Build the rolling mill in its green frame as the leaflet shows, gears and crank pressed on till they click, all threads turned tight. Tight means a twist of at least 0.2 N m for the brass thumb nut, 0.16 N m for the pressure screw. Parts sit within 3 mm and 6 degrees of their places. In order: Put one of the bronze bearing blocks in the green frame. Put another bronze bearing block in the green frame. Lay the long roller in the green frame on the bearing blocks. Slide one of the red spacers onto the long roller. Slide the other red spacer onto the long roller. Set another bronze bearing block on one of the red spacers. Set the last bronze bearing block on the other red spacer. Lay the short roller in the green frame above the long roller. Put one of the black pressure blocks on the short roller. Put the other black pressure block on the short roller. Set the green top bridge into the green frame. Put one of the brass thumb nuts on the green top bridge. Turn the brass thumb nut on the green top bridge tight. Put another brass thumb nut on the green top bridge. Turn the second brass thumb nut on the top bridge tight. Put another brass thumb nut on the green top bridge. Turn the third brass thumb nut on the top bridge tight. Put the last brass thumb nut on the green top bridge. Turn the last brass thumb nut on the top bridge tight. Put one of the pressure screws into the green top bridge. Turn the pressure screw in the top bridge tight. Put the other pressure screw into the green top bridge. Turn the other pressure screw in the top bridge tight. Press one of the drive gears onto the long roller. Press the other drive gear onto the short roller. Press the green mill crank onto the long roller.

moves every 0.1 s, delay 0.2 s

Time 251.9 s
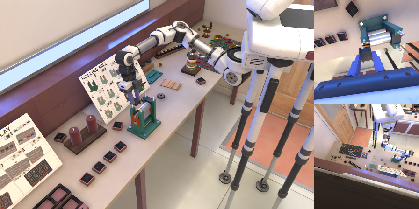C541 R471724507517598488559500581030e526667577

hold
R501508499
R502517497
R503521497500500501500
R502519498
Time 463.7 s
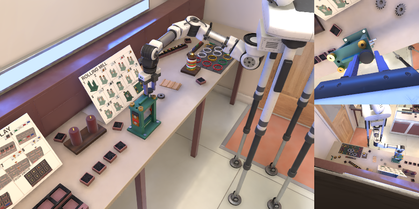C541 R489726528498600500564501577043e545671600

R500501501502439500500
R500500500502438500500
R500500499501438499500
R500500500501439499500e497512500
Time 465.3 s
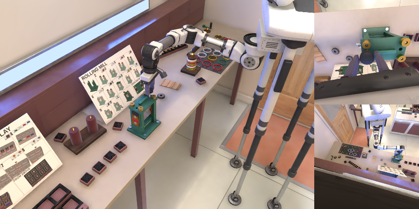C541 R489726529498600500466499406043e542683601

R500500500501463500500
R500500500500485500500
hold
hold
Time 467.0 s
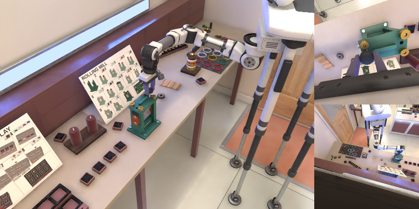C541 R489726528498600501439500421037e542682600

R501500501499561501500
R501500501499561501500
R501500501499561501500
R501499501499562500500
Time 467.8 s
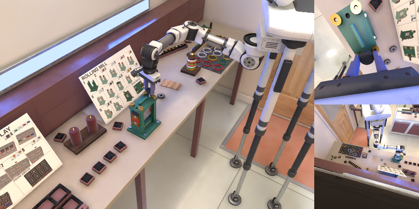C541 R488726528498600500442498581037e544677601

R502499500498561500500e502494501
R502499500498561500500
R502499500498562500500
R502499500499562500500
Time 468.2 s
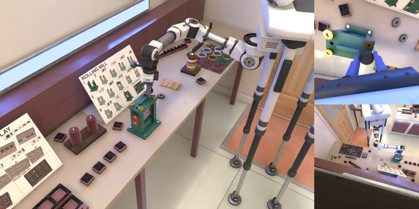C541 R488726529497600501525500597037e544673600

R502499499499561500500
R502499499499561500500
R502499499498557501510
R501499499499537501506
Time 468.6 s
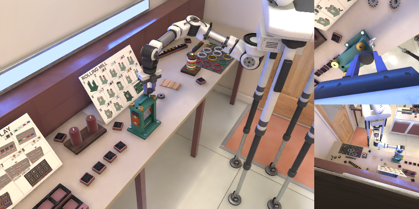C541 R488726529498600501590501543037e545669600

hold
R501499499500502500500
hold
hold
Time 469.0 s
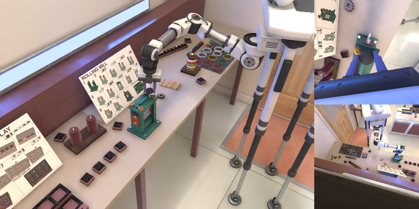C541 R488726529498600501599502490037e546666599

R500500500500500500500
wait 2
R500500500500476500500
R500500500501451499500
R500501500501439499500
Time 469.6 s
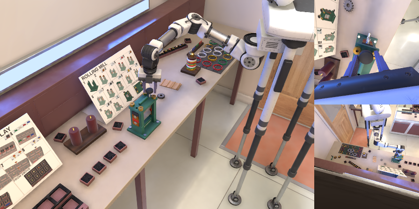C541 R489726528498600501600502492043e546666599

R500501500501439500500
R500500500501439500500
R500500500501439500500e497514503
R500500500501439499500
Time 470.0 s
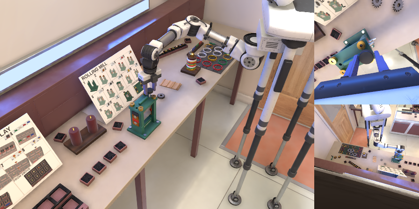C541 R489726528498600501579501561043e545670600

R500500500501439499500
R500500500501438500500
R500500500501438500500
R500500501502439500500
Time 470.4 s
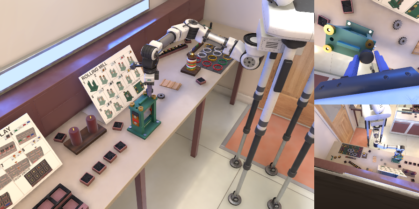C541 R489726528498600500504500600043e544675600

R500500500501439500500
R500500499501439499500
R500501500501439499500
R500500500501439500500
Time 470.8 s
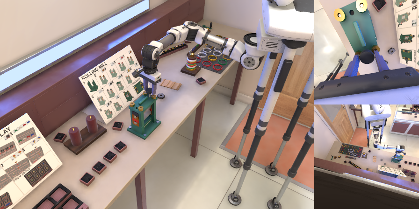C541 R489726528498600500419498559043e543678601

R500500500501438500500
R500500500501438500500
R500501500502439499500e498509499
R500500500502439499500
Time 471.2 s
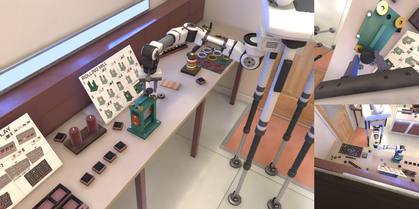C541 R489726528498600500403498476043e543680601

R500500500501439499500
R500500500501439500500
R500500501501439500500
R500500500501438499500
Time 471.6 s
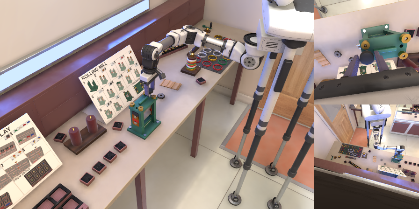C541 R489726528498600501456500410043e542683601

R500500500501442499492
R500500499501463500500
R500500500501485500500
hold
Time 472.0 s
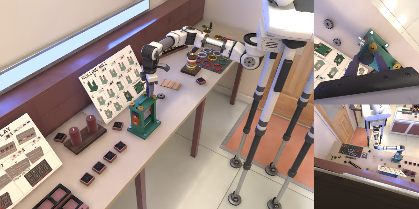C541 R489726528498600500536501407043e542685601

R500500500500504500496
R500500500499525500500
R500500500499547501500e500500500
R500500500499559501500
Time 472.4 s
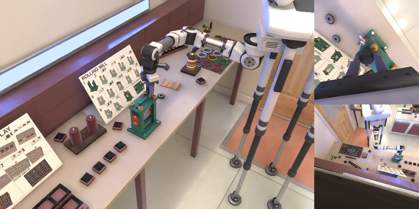C541 R489726529498600501537501407037e542685600

R500500500498561501500
R500500500498561500500
R500500500498561500500
R500500500499562501500
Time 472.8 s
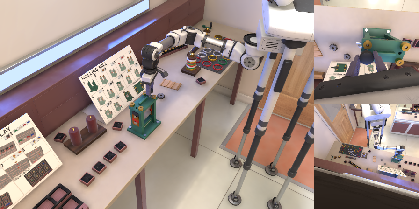C541 R489726528498600501457500410037e542684600

R500500501499562501500
R500500501499561501500
R501500501499561501500
R501500501499562501500
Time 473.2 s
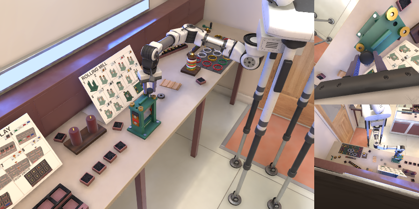C541 R488726528498600501406499465037e542681600

R501500501499562501500
R501500501499561500500
R501500501499561500500e501496500
R502500501499562500500
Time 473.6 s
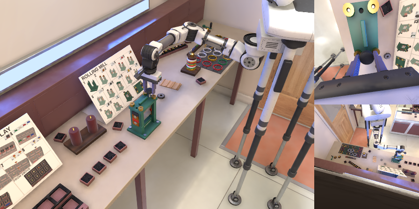C541 R488726528498600500413498549037e543678601

R502500500499562500500
R502500500499561500500
R502500500499561500500
R502500500498561500500
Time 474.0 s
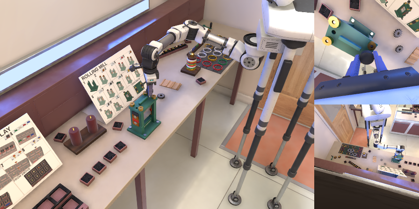C541 R488726529497600501493499600037e544676601

R502500500498561500500
R502500500498561500500
R502500499499561500500
R501500499499561500500
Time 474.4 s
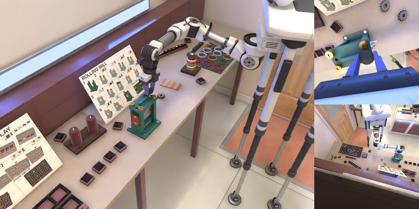C541 R488726529498600501571501570037e545672600

R501500499499558500510
R501499499499538500506
hold
hold
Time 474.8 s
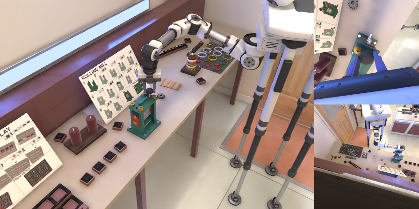C541 R488727529498600501600502503037e546667599

hold
hold
hold
hold
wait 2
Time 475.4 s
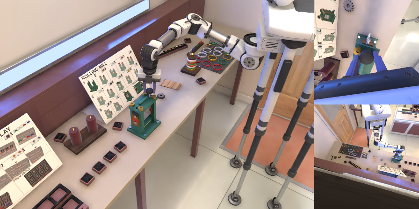C541 R488726529498600501599502489041e546666599

hold
hold
R500501500500476500500
R500501500501452500500
R500501501501440500500
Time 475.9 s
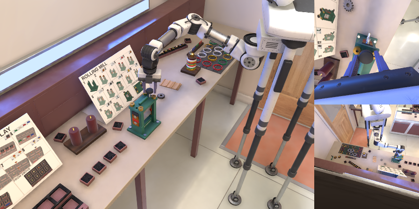C541 R489726528498600501599502490043e546666599

R500500500501439500500e496514503
R500500500501438500500
R500500500501438499500
R500500500501439499500
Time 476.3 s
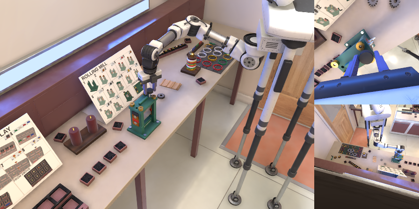C541 R488726529498600501579501561043e545671600

R500500500501439500500
R500500500501439500500
R500500500501439500500
R500500500502439500500
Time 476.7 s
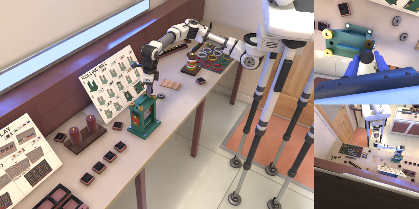C541 R489726528498600500515500599043e544675601

R500500500502438500500
R500500500501438499500
R500500500501439499500e498510500
R500501500501439499500
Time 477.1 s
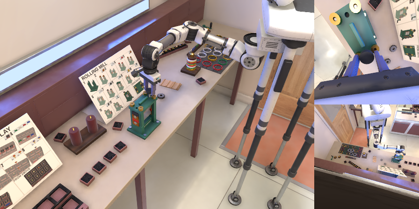C541 R489726529498600501434498575043e543678601

R500500499501439499500
R500500500501439500500
R500500500501439500500
R500500501501438500500
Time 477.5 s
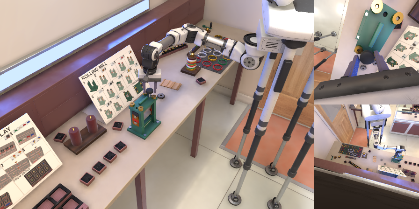C541 R489726528498600501401498487043e543681601

R500500500501438499500
R500500500502439499500
R500500500502439500500
R500500500501439500500e499506500
